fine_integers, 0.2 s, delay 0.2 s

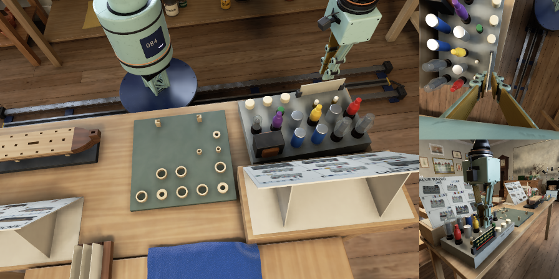R 884 196 171, 1 0 -100, -82 57 -1, 14. Base. Camera 1109 -458 880, -39 27 -88, 68 73 -8
88353,19620,17080,-14576,27743,-57,1400,0,0,0

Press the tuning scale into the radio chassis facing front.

86149,21172,23783,-14581,27756,12,7542,4,-6,0
